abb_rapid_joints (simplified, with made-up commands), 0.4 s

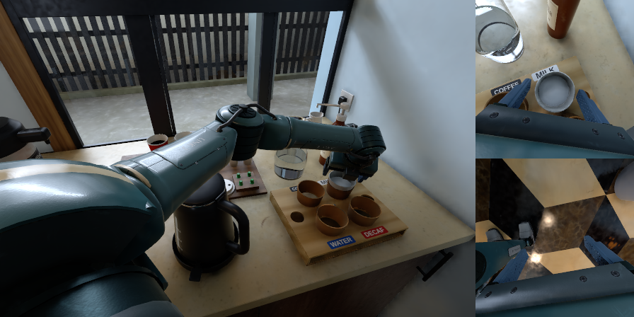R joints 3 36 -87 48 -160 13 -114, 91 -360 488, 0 -1 -100, 2 -100 1, 110. L joints 83 18 -98 55 -119 66 72, 688 191 973, 45 21 -87, 43 -90 0, 90. Torso joints 478. Base. Head 44 37. Camera 92 60 1421, 58 56 -60, 69 -72 0
T_ROB_R: MoveAbsJ [2.9,36.4,-86.9,47.9,-159.5,13.3,-113.6], v10, fine, tool0;
T_ROB_R: g_MoveTo 110.0;
T_ROB_L: MoveAbsJ [83.3,18.5,-98.1,55.3,-118.5,66.0,72.1], v10, fine, tool0;
T_ROB_L: g_MoveTo 89.6;
Set_torso [478.5];
Set_base [0.0,0.0,0.0];
Set_head [44.0,36.6];

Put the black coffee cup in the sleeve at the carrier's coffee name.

T_ROB_R: MoveAbsJ [2.9,36.3,-87.0,47.7,-159.5,13.3,-113.7], v10, fine, tool0;
T_ROB_L: MoveAbsJ [88.3,30.3,-99.4,69.4,-116.9,69.9,75.6], v200, fine, tool0;
T_ROB_L: g_MoveTo 92.6;
Set_base [0.0,-0.2,0.0];
